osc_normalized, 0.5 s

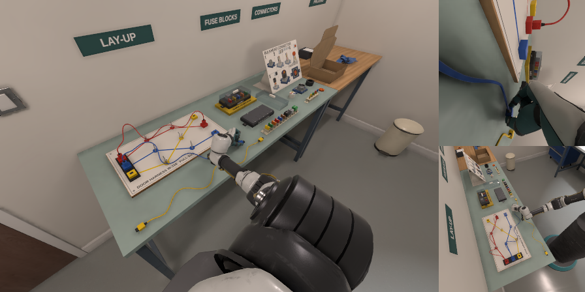R 373 -669 13, -44 -63 -64, 82 -57 0, 4, tips 12 34 124, 16 62 125, 6 44 68, -10 40 61, -21 40 55. Base. Head -52 45. Camera 42 -69 680, 43 -55 -72, -79 -62 0

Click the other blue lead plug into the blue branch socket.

[-0.001, -0.001, 0.085, 0.000, 0.000, 0.000, 1.00, -0.007, 0.006, 0.001, 0.000, 0.000, 0.000, 0.001, 0.001, -0.028, 0.001, 0.005, -0.021, -0.008, 0.008, -0.019, 0.000, 0.000, 0.000, 0.000, 0.000]
